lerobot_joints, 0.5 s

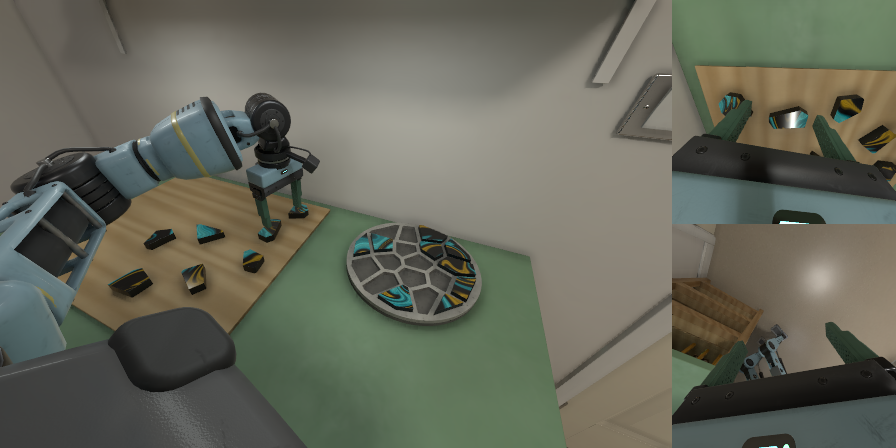R joints 72 115 -31 129 -67 87 -126, 306 -459 142, 0 1 -100, -50 -87 0, 110. L joints 109 71 -65 96 -93 102 -62, 498 463 80, 0 0 -100, -100 -7 0, 86. Torso joints 329. Base. Head 40 38. Camera 205 56 422, 60 51 -61, 64 -77 0
{"right_j1.pos": 72.1, "right_j2.pos": 115.2, "right_j3.pos": -30.7, "right_j4.pos": 129.3, "right_j5.pos": -67.5, "right_j6.pos": 86.9, "right_j7.pos": -126.3, "right_grip.pos": 100, "left_j1.pos": 109.0, "left_j2.pos": 70.9, "left_j3.pos": -65.1, "left_j4.pos": 96.2, "left_j5.pos": -93.2, "left_j6.pos": 102.4, "left_j7.pos": -62.0, "left_grip.pos": 78, "t1.pos": 328.9, "forward.pos": 0.0, "left.pos": 0.0, "turn_left.pos": 0.0, "pan.pos": 40.1, "tilt.pos": 37.9}

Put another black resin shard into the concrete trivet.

{"right_j1.pos": 72.1, "right_j2.pos": 115.1, "right_j3.pos": -30.6, "right_j4.pos": 129.4, "right_j5.pos": -67.5, "right_j6.pos": 86.9, "right_j7.pos": -126.2, "right_grip.pos": 100, "left_j1.pos": 105.0, "left_j2.pos": 75.8, "left_j3.pos": -65.6, "left_j4.pos": 96.1, "left_j5.pos": -93.3, "left_j6.pos": 98.1, "left_j7.pos": -63.4, "left_grip.pos": 78, "t1.pos": 328.9, "forward.pos": 0.0, "left.pos": 0.0, "turn_left.pos": 0.0, "pan.pos": 40.1, "tilt.pos": 37.9}
